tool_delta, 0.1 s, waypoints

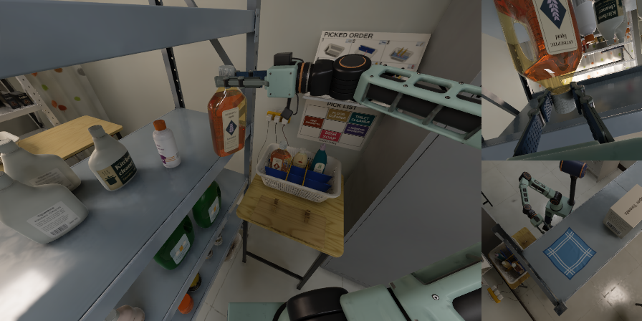R -36 131 490, -91 11 39, -39 0 -92, 38. Base. Head 0 40. Camera 1536, 0 65 76, 100 0 0

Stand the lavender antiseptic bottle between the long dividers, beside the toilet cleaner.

R511490437503498501462 B500500500 E502499
